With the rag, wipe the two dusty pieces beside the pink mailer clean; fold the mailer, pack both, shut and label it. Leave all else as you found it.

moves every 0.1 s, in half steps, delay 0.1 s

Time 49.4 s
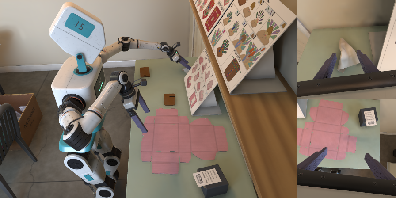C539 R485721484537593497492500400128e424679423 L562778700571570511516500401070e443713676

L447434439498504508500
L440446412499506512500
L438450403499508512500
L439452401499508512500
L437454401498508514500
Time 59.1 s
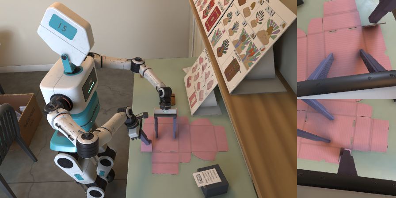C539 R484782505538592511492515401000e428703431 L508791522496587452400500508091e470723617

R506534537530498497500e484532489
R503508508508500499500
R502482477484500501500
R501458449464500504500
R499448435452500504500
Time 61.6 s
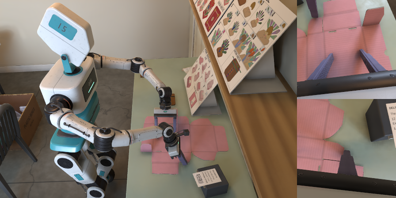C539 R532792475537593497492500400000e442709447 L508791522496588452400500508091e470723617

R506460521
R506452537
R507450554
R509468578
R510496592506500501500e526490546
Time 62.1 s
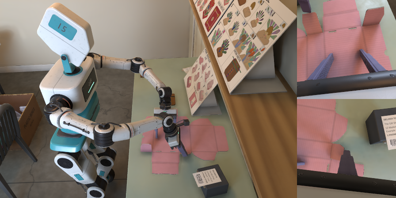C539 R533778482538593496492499400000e443703449 L508791522496588452400500508091e470723617

R510530592522500500500
R511544577540500497500
R508556568550500495500
R508556559548500496500
R506538535530500499500
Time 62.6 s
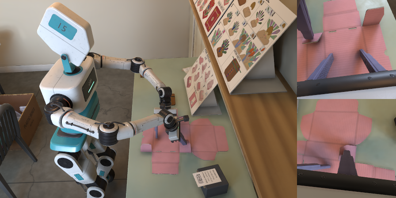C539 R534783503539591515492520402000e445710453 L508791522496588452400500508091e470723617

R505510507508500499500
R500480478484498501500
R499458449462498505500
R499448437452500504500
R495454434452500504500
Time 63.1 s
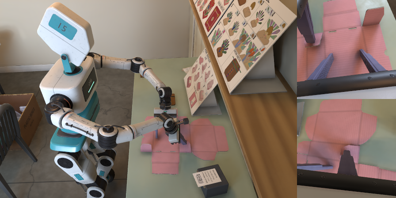C539 R535785505540589523493528404000e445710452 L508791522496588452400500508091e470723617

R477476439468500503500
R463498450
R472506466
hold
hold
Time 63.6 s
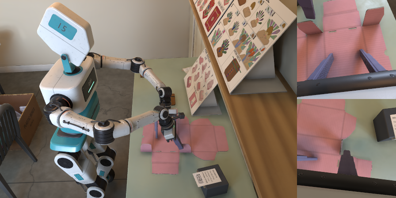C539 R528777490538592498493500400000e443701448 L508791522496588452400500508091e470723617

hold
hold
hold
R506506499
R508508497
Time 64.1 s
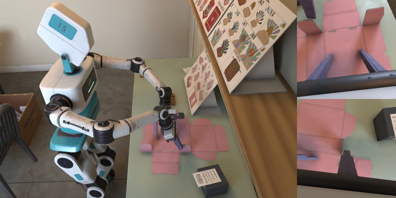C539 R528777490538593497493500400000e443701448 L508791522496588452400500508091e470723617

R508506497
hold
hold
R467484496500500500540 L500506502
R430462492500500500540 L501478506504496499460
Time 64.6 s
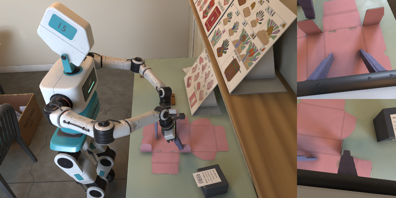C539 R527777490538593498493500400000e443701449 L508791522496588452400500508091e470723617

R415450490500502500540e455460449 L511450529504470501460
R419454500500496500540e456464457 L523440553502444502460
R445484534500464500540 L539468572503434504460
R473516566502434500540 L551496581503434504460
R490530581504422499531 L557508583505434503460
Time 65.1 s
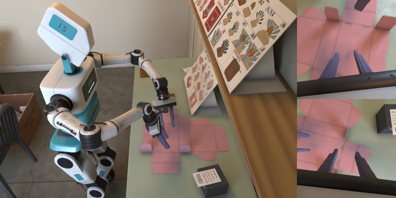C539 R510768491539592502504500400059e432694436 L513781533511589456404499472050e470715628

R494530584506418497500 L555510586505432505460
R498530584505418495500 L555510584503432504460
R504530583505418495500 L555510584505432503478
R506534582503418495500 L555510586505432503500e497486509
R505542576503420495500 L555512584505432503500
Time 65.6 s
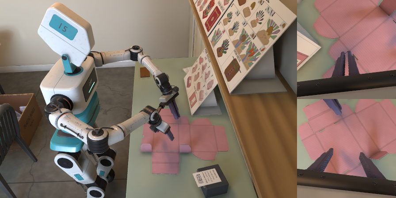C539 R509777517525590535578502438090e437704440 L530784558533591476446498416007e468712636

R505558562505420495500 L547528573505432503500
R504570544505424495500 L538544556505438503500
R500566522503452495500 L522538531502462502500
R501552506 L506522509
R498536498 L498508500
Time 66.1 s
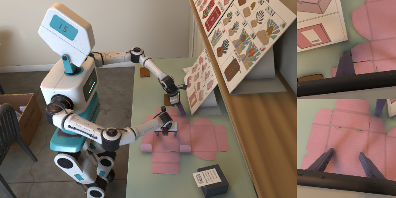C539 R510791529504588548600500493090e446719456 L540792573537593497493499400000e469714633

L500508500
hold
hold
L505506491
L503504483
L503496483
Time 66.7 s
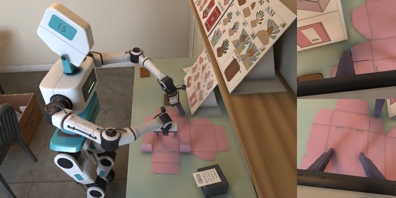C539 R510791529504588548600500493090e446720456 L540792573538593497493500400000e469714632

L503484491
R498536498 L502468489
L503458481
L502450467
L501448449
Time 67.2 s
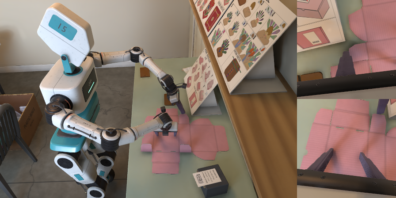C539 R510791529504588548600500493090e446720456 L540785570537593498493500400000e470711630

L499466425
L498492407496500501500
L498526407478500502500
L498544421458500503500
L499556433450502503500
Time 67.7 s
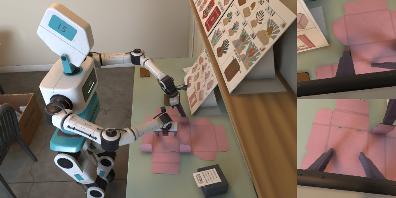C539 R510791529504588548600500493090e446720456 L538778552537593495493497400000e472710618

L500556439454500502500
L499536462472500501500
L503508491492500501500
L504482522516502499500
L509458549536502498500
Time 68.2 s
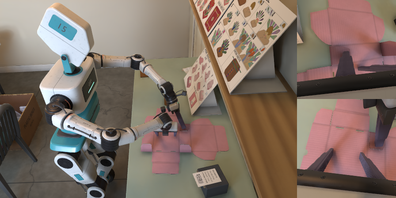C539 R510791529504588548600500493090e446720456 L537789539535586464494464407000e470721623

L509448563548500498500e511434470
L505454566550498497500e508436466
L487474563532500498500
L464498561
L442512561
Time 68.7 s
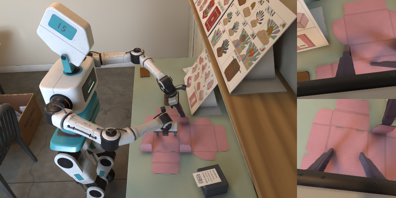C539 R510791529504587548600500493090e446719456 L537777552538592495492498400000e472707620

L420520556
L405524549
L398526542
L395526540e473502557
L397530540e472506551
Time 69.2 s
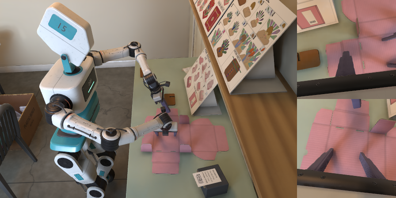C539 R510791529504588548600500493090e446719456 L513781569538592496492499400000e465708642

L407542536e476514539
L422554530
L456542516
L487526504
L500514490
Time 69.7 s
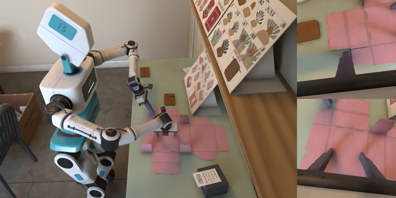C539 R510791529504588548600500493090e446720456 L490790577538592497492500400000e459712653

L502504479
L503496479
L505484491
L504468489
L503456481
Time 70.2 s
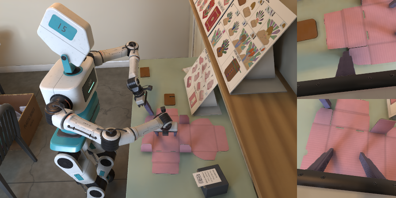C539 R510791529504588548600500493090e446720456 L489790575537593498493500400000e461712650

L502448467
L501450449
L499468425e533482431
L498492409496500501500e535492419
L499522411478500502500
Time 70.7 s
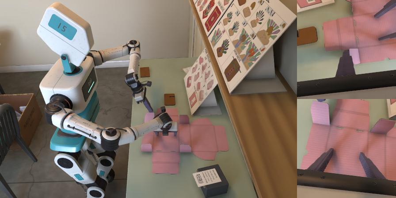C539 R510791529504588548600500493090e446719456 L489778568537593498493501400000e466706641

L499542423458500503500
L500554431450500503500
L499556437452500502500
L499536462470502501500
L503508491492502501500
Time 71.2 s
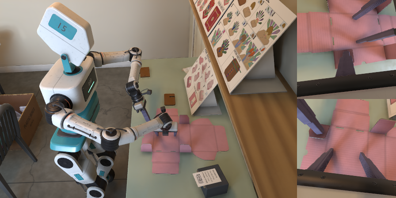C539 R510791529504588548600500493090e446719456 L487788543535588467494467406000e465719640

L506480521514500500500
L509456549536500498500e518442477
L509448563548500498500e523424459
L505454566550500497500
L487474563532500498500
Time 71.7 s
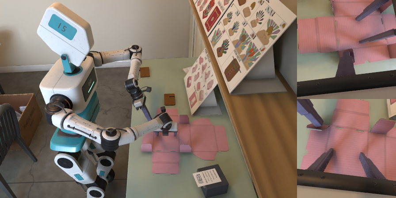C539 R510791529504588548600500493090e446720456 L488781551537592484492486401000e468710636

L469490556513500502538
L476478537504500510500
L488458510501500516500
L482472481501498518500
L471498462503498518500
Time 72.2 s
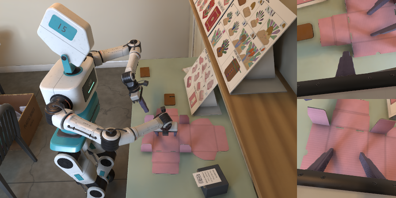C539 R510791529504588548600500493090e446720456 L482772562532595497492499400000e466703639

L481508471502500512500
hold
hold
hold
L504502499
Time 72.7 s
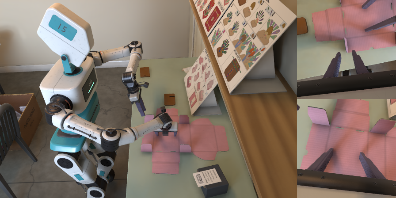C539 R510791529504588548600500493090e446720456 L477772557524597498493500400038e469703633

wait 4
L506504501
hold
L506504501
hold
L504504499
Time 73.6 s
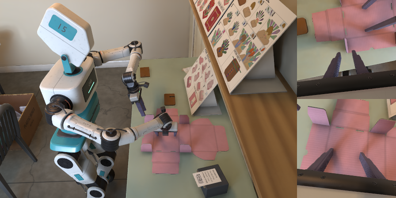C539 R510791529504588548600500493090e446720456 L478772557524597498493500400038e469703633

L504506499
L508522499
L512538498
L514546498
L514544498500500500497
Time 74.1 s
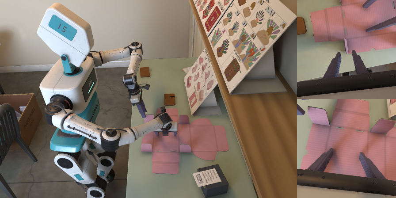C539 R510791529504588548600500493090e446720456 L479775557524597498493500400038e469705633

L512536500e501508496
L510526498e500506500
L508514499
L504506499
L502502500500500500497
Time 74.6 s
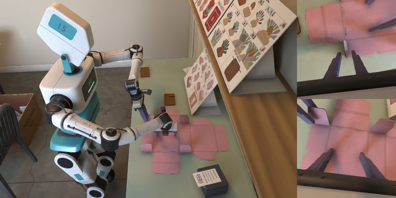C539 R510791529504588548600500493090e446719456 L481784557524597498493500400035e469709632

hold
L504502499500500500497
hold
L504502499500500502497
hold
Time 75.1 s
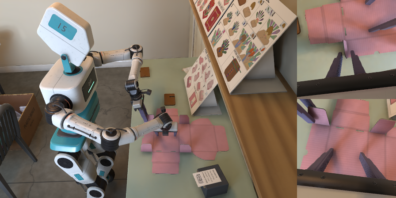C539 R510791529504588548600500493090e446719456 L481784557525597498493500400029e469709632

L504502501500500500497
hold
L504504499500500500497
hold
L502504500498500502497
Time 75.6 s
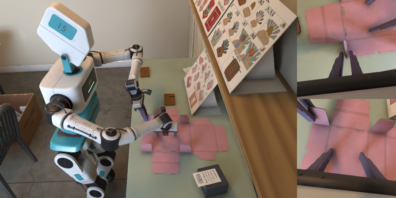C539 R510791529504588548600500493090e446719456 L481784557525597499493500400020e469709632

hold
L504502501500500500497
L504502499
L504502499500500500497
hold
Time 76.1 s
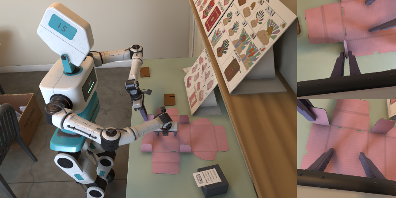C539 R510791529504588548600500493090e446719456 L481784557525597498493500400014e469709632

L504502499500500502497
hold
L504502499500500500497
hold
L503504504
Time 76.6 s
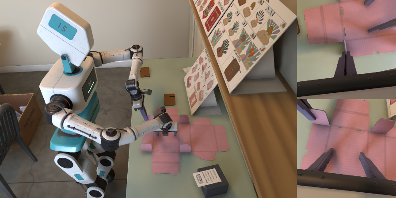C539 R510791529504588548600500492090e446719456 L481784556524597498493500400003e469709632

L505502503500500502500
L514492500502500510500
L526482498503500518507
L544476494504500522500
L557472492502498522500
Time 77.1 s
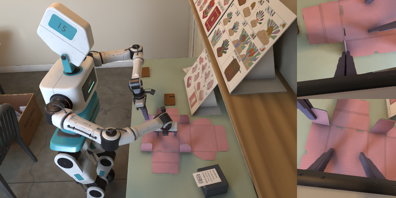C539 R510791530504587548600500492090e446719456 L482783556515599499492500400003e469708632

L568478492500498522500
R491536497496496501500 L572490492499498520507
L570508492498498514500
L568520492499496506500
L562532493
